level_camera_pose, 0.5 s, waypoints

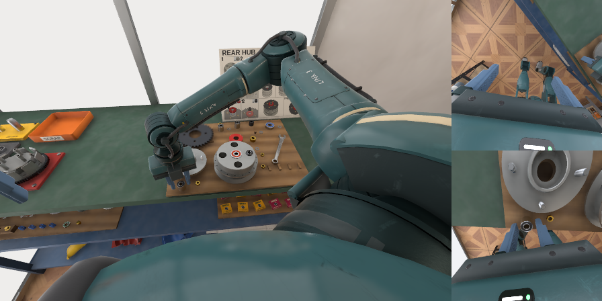R -140 443 284, 0 100 0, 93 0 37, 36. L -353 223 86, 0 100 0, 79 0 62, 110. Base. Head -38 47. Camera 484, 0 73 69, 100 0 0
R465611321500600500593500537036 L412556271500600500579500562110 B500500500 E500500

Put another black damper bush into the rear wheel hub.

R465611321500600500593500537000 E501500
